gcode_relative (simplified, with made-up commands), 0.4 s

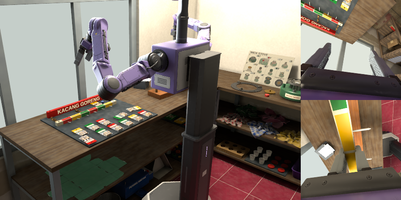R 513 -608 1160, 0 0 -100, -100 9 0, 25. L 356 444 1245, 47 17 -87, -34 94 0, 94. Base. Camera -868 1341 1621, 60 -71 -37, -76 -65 1

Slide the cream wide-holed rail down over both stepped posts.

T1 G91 G1 X-0.4 Y0.8 Z-23.2 A0.3 B0.5 C0.5 S0.0
